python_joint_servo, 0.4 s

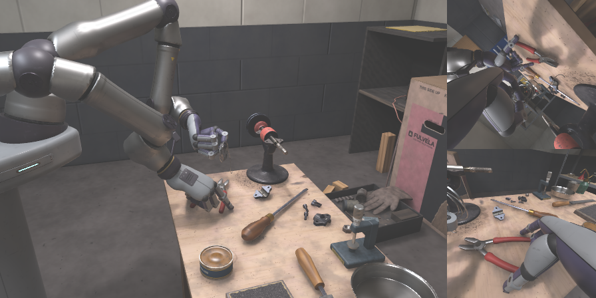R joints -55 97 51 104 -18 -61, 379 420 13, -12 44 -89, 98 19 -4, 70, tips 17 -11 136, 28 114 138, 6 36 99, -11 31 89. L joints 79 49 128 -91 -74 -120, 341 553 131, 94 35 -2, -33 90 29, 0, tips 17 -42 112, 24 -57 114, 5 -33 84, -11 -29 74. Camera 970 -212 558, -59 70 -41, 76 64 -1
right.servo_j([-0.953, 1.701, 0.889, 1.815, -0.308, -1.066])
right.gripper.move(0.070)
right.move_thumb(0.017, -0.011, 0.136)
right.move_index(0.028, 0.114, 0.138)
right.move_middle(0.006, 0.036, 0.099)
right.move_ring(-0.011, 0.031, 0.089)
left.servo_j([1.381, 0.851, 2.236, -1.583, -1.297, -2.086])
left.gripper.move(0.000)
left.move_thumb(0.017, -0.042, 0.112)
left.move_index(0.024, -0.057, 0.114)
left.move_middle(0.005, -0.033, 0.084)
left.move_ring(-0.011, -0.029, 0.074)

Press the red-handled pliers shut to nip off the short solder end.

right.move_middle(0.005, 0.036, 0.098)
right.move_ring(-0.011, 0.030, 0.088)
left.servo_j([1.355, 0.822, 2.257, -1.562, -1.187, -2.053])
left.move_thumb(0.018, -0.043, 0.112)
left.move_index(0.024, -0.053, 0.111)
